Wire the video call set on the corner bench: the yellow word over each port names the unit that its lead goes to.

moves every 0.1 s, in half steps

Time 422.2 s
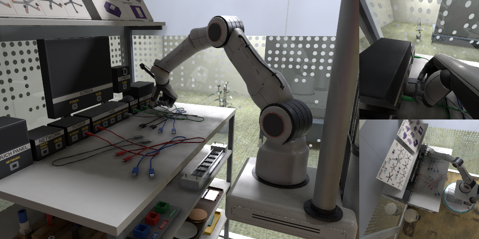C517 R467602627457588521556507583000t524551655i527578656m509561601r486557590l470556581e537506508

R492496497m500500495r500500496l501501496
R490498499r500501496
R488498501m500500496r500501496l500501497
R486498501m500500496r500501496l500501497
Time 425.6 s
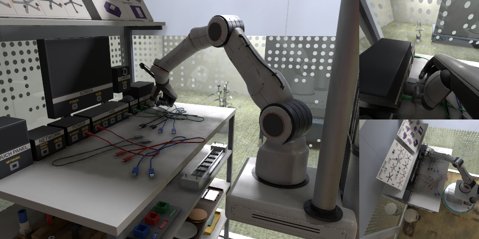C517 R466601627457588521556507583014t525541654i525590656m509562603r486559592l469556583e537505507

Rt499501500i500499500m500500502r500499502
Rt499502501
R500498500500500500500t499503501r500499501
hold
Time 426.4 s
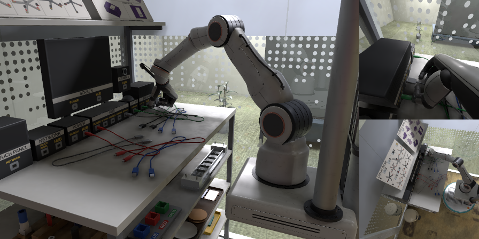C517 R467602627457588521556507583009t524544655i525587657m509562605r486557594l470555585e537505508

R496504498i501495500
Rt500504499i500495500
Rt501504500i500495500
Rt500504500i500495500
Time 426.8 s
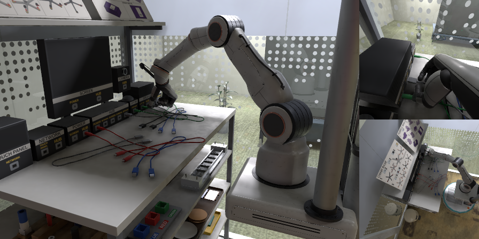C517 R466602626457588521556508583004t524547655i526581657m509562605r486557594l470555585e537505508

Rt501505500i501495500
Rt501506499i501494500
R500502502t501502499i501494499
R496498504t500504498i500497498
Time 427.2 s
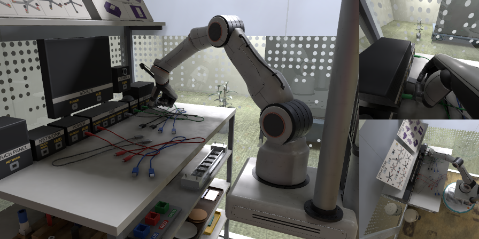C517 R466602626457588521556508583000t525548656i526576658m509562605r486557594l470555585e537505508

R492496505t500509496i501493496m500500497r500500497l500501497
R490496503t501515493i502489493m500499495r500500496l501500496
R486496503t502518492i503485491m500500495r500500496l501501496
R484496503m500500495r500500496l501501496
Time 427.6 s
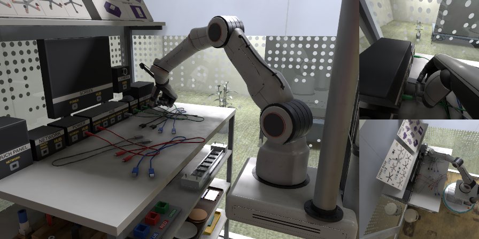C517 R466602627457588521556508582000t523549655i527575656m509562601r486557590l470556581e537506508

R480496505m500500496r500500496l501501496
R476496506t503518491m500500496r500501496
R474496506m500500496r500501496l500501497
R470496506m500500496r500501496l500501497
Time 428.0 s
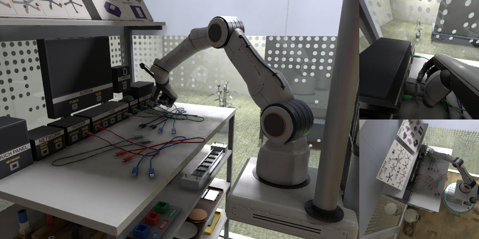C517 R466602627457588520557509582000t524549656i529574655m509562595r486558585l470557577e537506508

R468496508m500500496r500501496l500501497
R466496508m500501496l500501497
Rr499502498
hold
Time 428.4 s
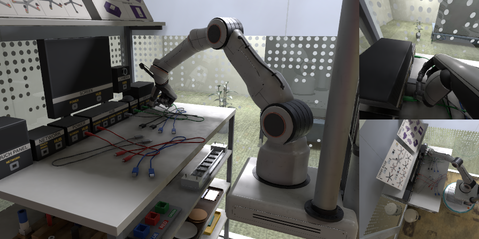C517 R466602628457588521557509582000t524554653i529573654m509563591r486558581l469559573e536507509

Rm500501499r499502498l500501499
hold
R474494500t503513494
R486496497t502507496i499493497m500499503r500500502l501499502
